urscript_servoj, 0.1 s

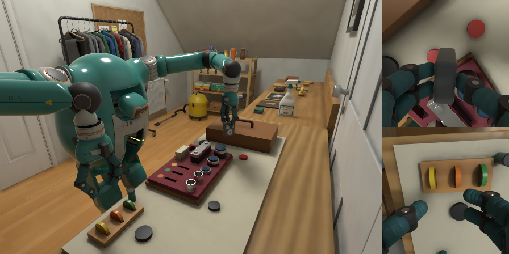R joints 64 95 -52 128 96 -83 -40, 345 -333 162, 0 0 -100, 0 100 0, 39, tips 0 -28 145, 12 27 147, -12 28 147. L joints 90 68 -74 101 -84 86 14, 477 237 168, 0 0 -100, 78 -62 0, 17, tips 0 17 145, 12 -17 146, -12 -17 146. Torso joints 475. Base. Camera 775 -608 508, -47 80 -37, 87 50 -2
servoj([1.1086, 1.6533, -0.9069, 2.2321, 1.6827, -1.4531, -0.6896]) # right
rq_move(177) # right
set_thumb([0.000, -0.028, 0.145]) # right
set_index([0.012, 0.027, 0.147]) # right
set_middle([-0.012, 0.028, 0.147]) # right
servoj([1.5731, 1.1796, -1.2929, 1.7575, -1.4723, 1.5044, 0.2446]) # left
rq_move(221) # left
set_thumb([0.000, 0.017, 0.145]) # left
set_index([0.012, -0.017, 0.146]) # left
set_middle([-0.012, -0.017, 0.146]) # left
set_torso([0.475])
set_base([0.000, 0.000, 0.0000])

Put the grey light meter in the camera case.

rq_move(176) # right
set_thumb([0.000, -0.029, 0.145]) # right
servoj([1.5649, 1.1920, -1.2734, 1.8421, -1.4764, 1.5101, -0.0058]) # left
rq_move(251) # left
set_thumb([0.000, 0.004, 0.139]) # left
set_index([0.012, -0.005, 0.142]) # left
set_middle([-0.012, -0.005, 0.142]) # left
set_base([0.000, 0.000, 0.0001])
